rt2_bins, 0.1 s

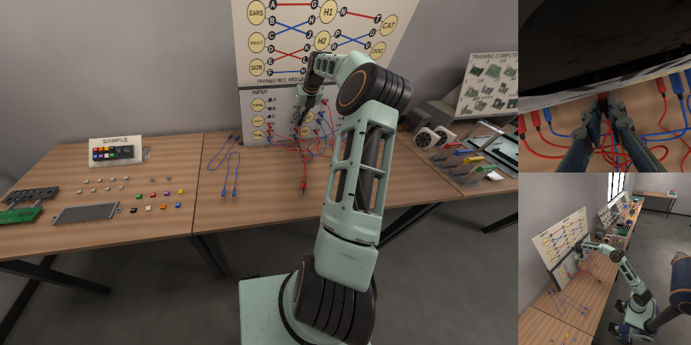R 715 -160 147, 28 1 -96, 1 -100 -1, 13. Base. Head -7 47. Camera -4 125 592, 67 -9 -73, -13 -99 0

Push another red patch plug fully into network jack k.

0 126 127 128 128 130 129 207 128 128 128 128 128
